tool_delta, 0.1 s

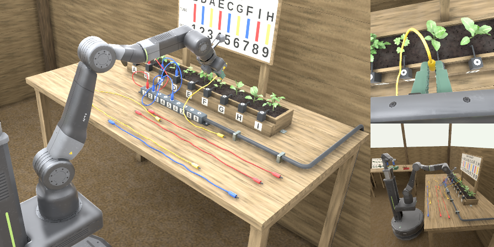R 167 679 1583, 46 74 48, 68 5 -73, 10. Base. Camera 866, 2 50 87, 100 -4 0

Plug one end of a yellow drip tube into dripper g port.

R495511532500505495490 B500500500
